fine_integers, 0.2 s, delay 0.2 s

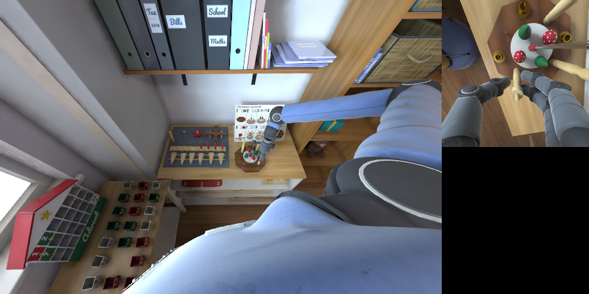R 523 -509 120, 0 1 -100, 76 -65 -1, 18, tips 0 -21 177, 15 19 178, -15 19 178. Base. Head -23 53. Camera 123 -39 979, 55 -23 -80, -39 -92 0
52336,-50893,12025,-28426,-13165,10,1795,0,-2100,17661,1517,1945,17834,-1517,1946,17803,0,0,0,-4032,9263

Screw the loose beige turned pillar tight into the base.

52267,-51085,12079,-25197,-18581,43,1990,0,-2200,17661,1517,2044,17834,-1517,2043,17841,-4,-2,-4,-4008,9247
